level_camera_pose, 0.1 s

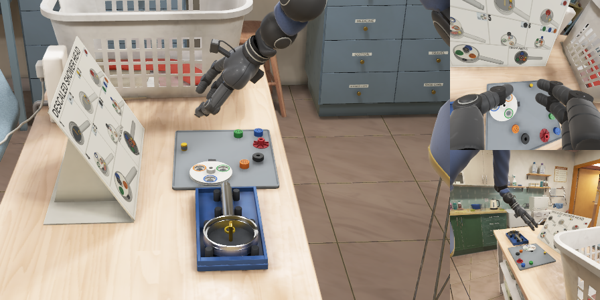R -44 695 1475, -58 75 32, 18 -26 95, 44, tips 0 -34 176, 15 32 177, -15 32 177. Base. Camera 881, 0 49 87, 100 0 0
R489674619442575532518474595044t500500500i500500500m500500500 B500500500

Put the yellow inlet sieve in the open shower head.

R486679623442577527509474596054t500495501i500506501m500506501
